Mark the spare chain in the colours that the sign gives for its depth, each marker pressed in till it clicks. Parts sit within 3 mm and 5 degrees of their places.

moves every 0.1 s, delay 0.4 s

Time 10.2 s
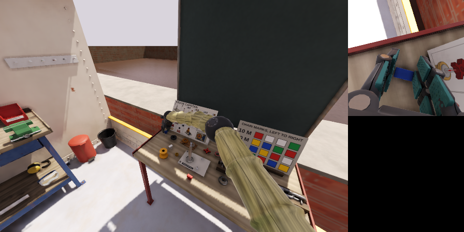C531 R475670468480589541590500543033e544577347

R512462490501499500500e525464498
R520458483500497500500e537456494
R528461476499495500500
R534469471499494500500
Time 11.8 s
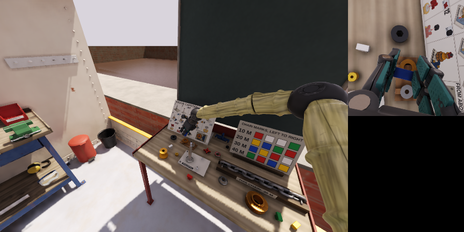C531 R519645429472589537578499562033e601536329

R542505464499493499500e545506467
R542504463499494499500e544506465
R542503463500494500500e544508462
R542502463500493500500e543511460
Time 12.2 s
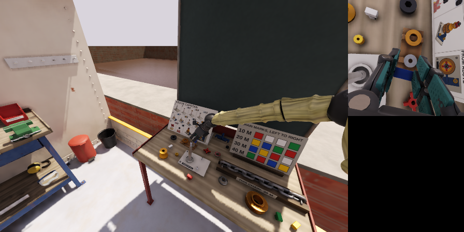C531 R537648413468589533572500569033e621535318

R543501463499493500500e541511457
R543500463499494500500e539512455
R542499463499494500500e537513453
R542500463499494499500e535514452
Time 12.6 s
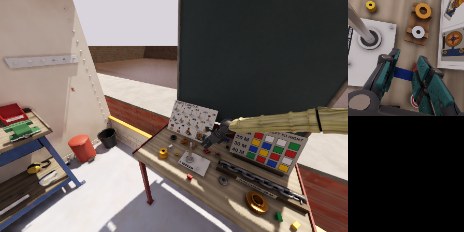C531 R555649398466589530565499576033e640538303

R540501465499495500500
R537502468499496500500
R530505474
R522507481
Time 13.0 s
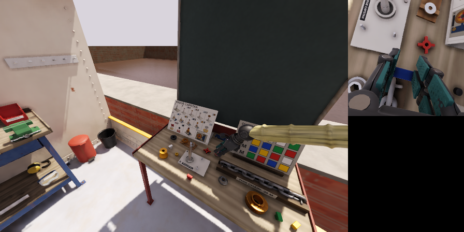C531 R573649382463589527558500581033e657542283

R512507490
R504505497500499500500
hold
hold
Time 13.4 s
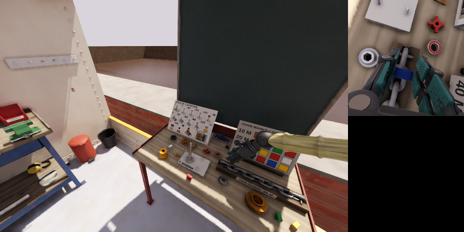C531 R586650370462589525554500584033e667547265

R500499500
Re501503499
hold
hold
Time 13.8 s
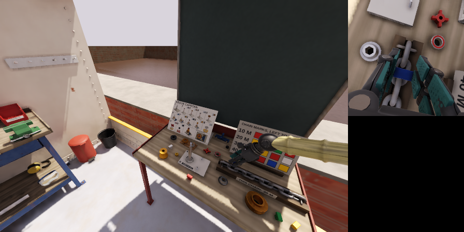C531 R590652368461589524554500584033e669549262

hold
hold
hold
R499499500
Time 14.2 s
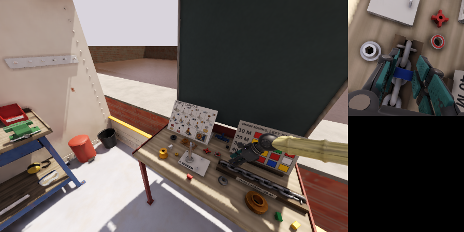C531 R590652368462589524554500584033e670550261

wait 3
R499504500
R499509499
R499513499
R499513500
R499513500
R499512500
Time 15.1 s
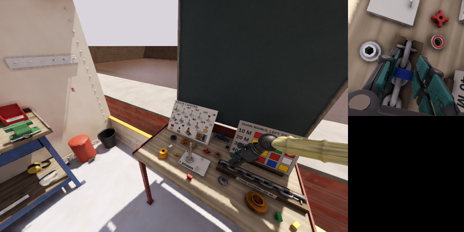C531 R590652368462589524554500584033e670550262

R499510500
R500508500
R499508500e500506503
R498509500e500506503
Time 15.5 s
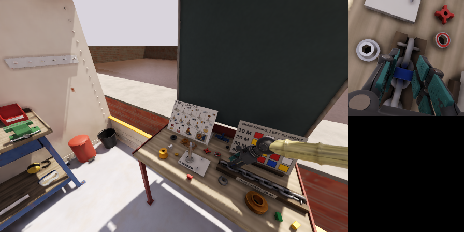C531 R589659368461589524554500584033e669551264

R498512500e499505505
R498516500e499506506
R498516500e499506506
Re498506507
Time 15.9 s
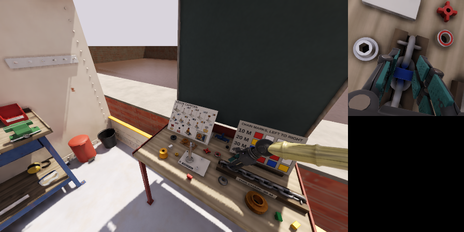C531 R589661368462589525554500584033e669553266

hold
hold
R499508500
R499502500
R500500500
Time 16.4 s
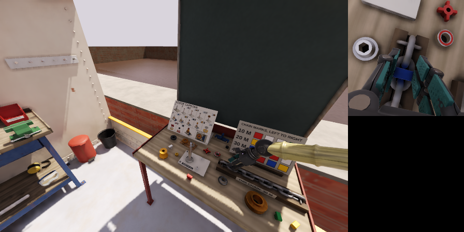C531 R590662369462589525554500584033e669553267

R499500500500500500519
hold
hold
hold
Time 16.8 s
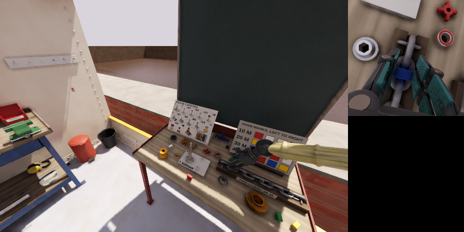C531 R590662368462589525554500584033e669553265

R500498499499500500500
R503489494497500501500
R508479487495501501500
R517478472487503502500e509499474
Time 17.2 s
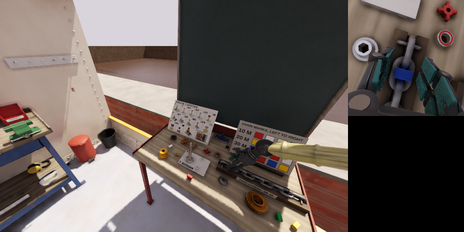C531 R589662368462589525554500584052e669553265

R525483459479505503500e510502471
R530491452475507501500e508500474
R532497449473507497500e504494481
R532502447473508492500e501490487
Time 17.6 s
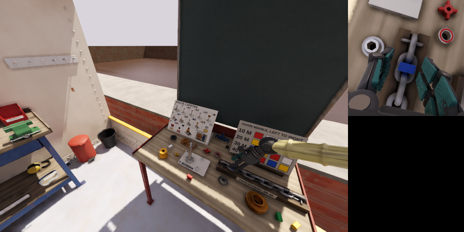C531 R592656364461590520555506583052e670551261

R532503448475508487500e499486490
R533503448480508482500e498484489
R533502448484509478500e499484484
R533501448489510476500e501487476
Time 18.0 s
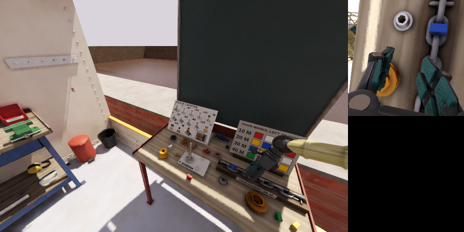C531 R603653346461592495562530573052e673551250

R533501449494509476500e503492468
R532501452498509477500e506501460
R530503456502508480500e507511454
R524506465503505487500e507518456
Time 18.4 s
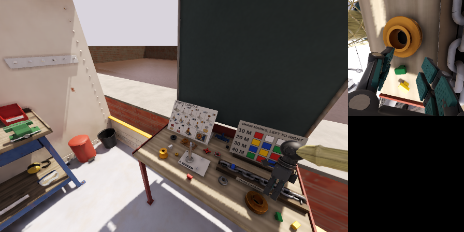C531 R617654324481594471578532554052e674546243

R516507475502503493500e506521465
R508506487
R503505495500500498500
hold
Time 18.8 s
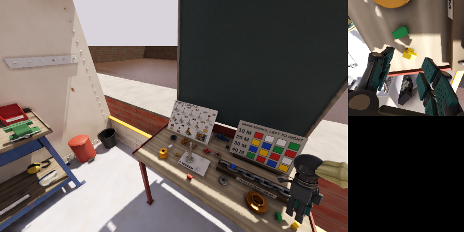C531 R633655301508595471591505540052e677547225

hold
hold
R499507499
R499515498
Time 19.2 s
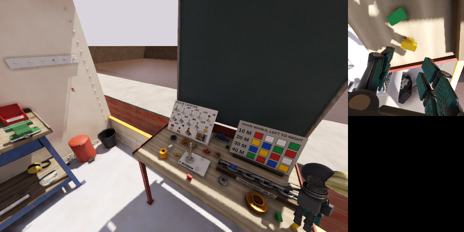C531 R636658296512595472592500539052e679554214

R499521497
R500522497e500504510
R500520498e501505507
R499515499e501504505
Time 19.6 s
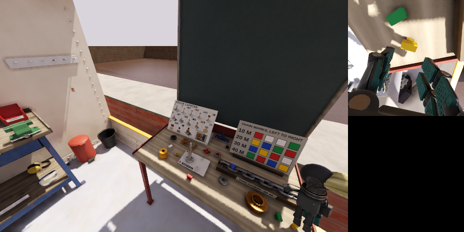C531 R636660296512595472592500539052e678554215

R499508499
R499503499
R500501500
hold
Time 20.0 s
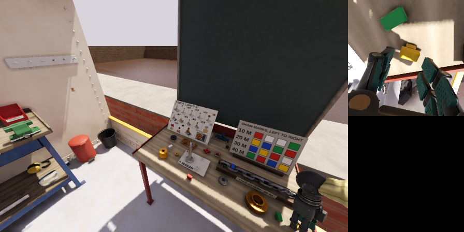C531 R636669295512595472592500539052e679554219

hold
hold
R499499500500500500460
R499499500500500500460
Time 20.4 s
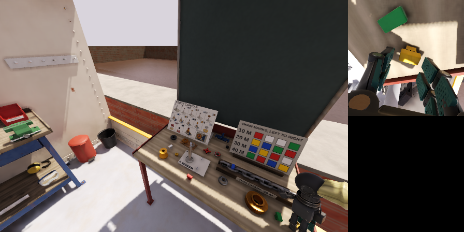C531 R636671295512595472592500539052e679555220

R499500500500500500460
R499500500500500500466
hold
hold
R499494501500499500500
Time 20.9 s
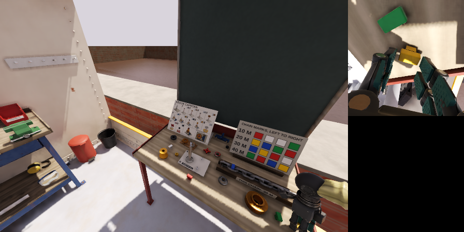C531 R636671295512595472592500539034e679555220

R498483503500498500500
R496471508500496500500e498491497
R493462516500492500500e496482505
R489460525500489500500e492472520
R486463533500488500500e489465532
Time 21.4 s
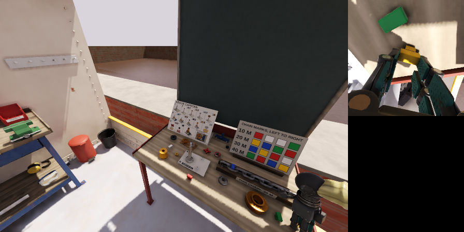C531 R636670295512595472592500539033e679555220

R484472539500487500500e486465543
R482483544500487500500e484469551
R481494546500487500500e482476555
R481501547500486500500e481483555
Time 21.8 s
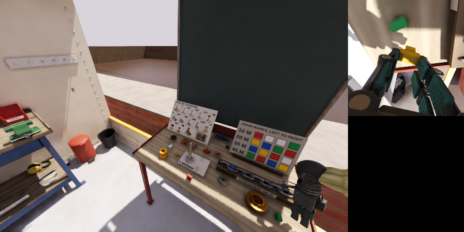C531 R633655302515595474587500549033e677547222

R481505548501486500500e480489554
R480506548501487500500e479493552
R481505546501487500500e479496547
R482504544501488500500e480497542
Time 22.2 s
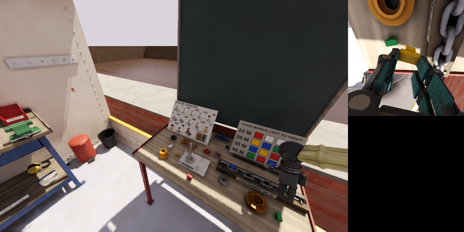C531 R626647320520595476576500565033e670534244

R485504537501491500500e483500535
R489506528501494500500
R494507517
R497505508
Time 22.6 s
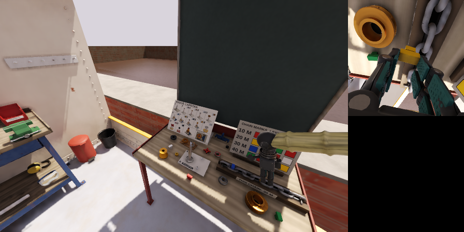C531 R618649337524595480564500577033e660529267

R499503502
hold
hold
hold
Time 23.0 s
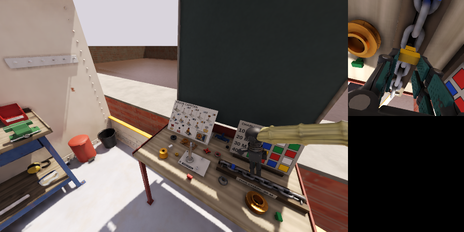C531 R612652352526595483554500584033e654530279

hold
hold
R500500499
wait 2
R500499500
hold
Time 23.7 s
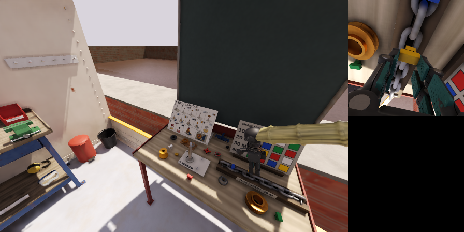C531 R612653353526595484554500584033e653530280

R500500500
R499504500
R499508500
R500511500
R500513500
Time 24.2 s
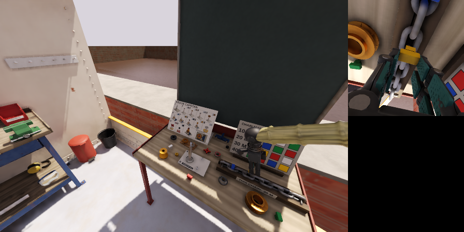C531 R613653353526595484554500584033e654530280

R499513500e501509505
R499511500
R500509500
R500508500
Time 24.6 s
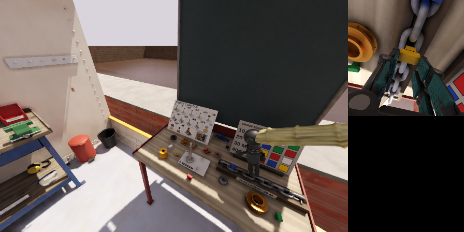C531 R613656353526595484554500584033e653531281

R500508499
R500509499
R501511499
R502514499
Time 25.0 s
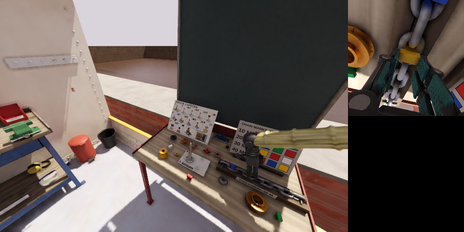C531 R612661353526595484554500584033e653534283

R502515499
hold
hold
R501507499
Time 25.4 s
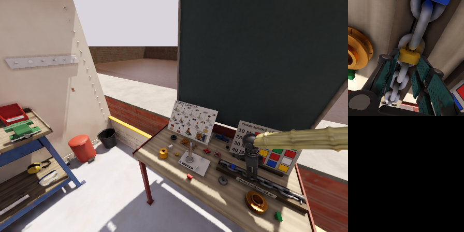C531 R613662353526595485554499584033e654535285

R501502499e501501499
R501501500
R501500500500500500519
hold
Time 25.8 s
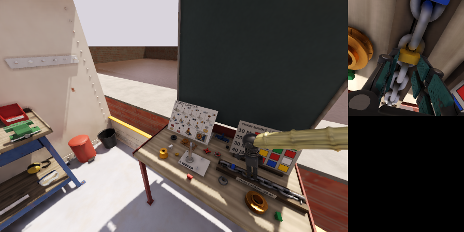C531 R613662353525595484554499584033e654535285

R500500500
hold
R498498500
R493489500500499499500
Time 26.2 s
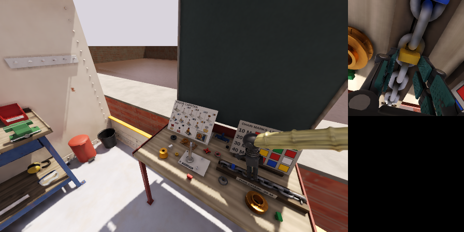C531 R613662353525595484554500584039e654535283

R485480500500495499500
R469478501500488500500e490487506
R454483501499480500500e484488515
R446490502499475500500e478488522
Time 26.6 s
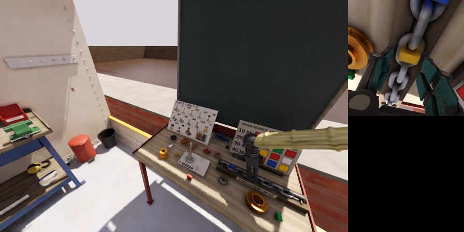C531 R612662353526595484554500584052e653535283

R443495503500472500500e474490526
R442499502500470500500e473493528
R442502501500470500500e472495529
R442503501500470500500e471497529
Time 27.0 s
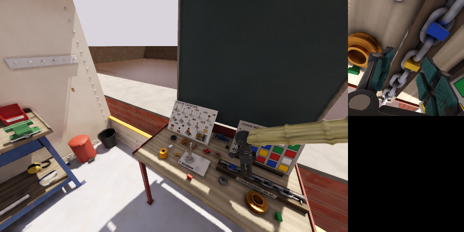C531 R598654353529595490534500594052e649530287

R443503502500470500500e470497528
R443502502500470501500e467498527
R442501502500470501500e467498525
R442500502500470500500e467499525
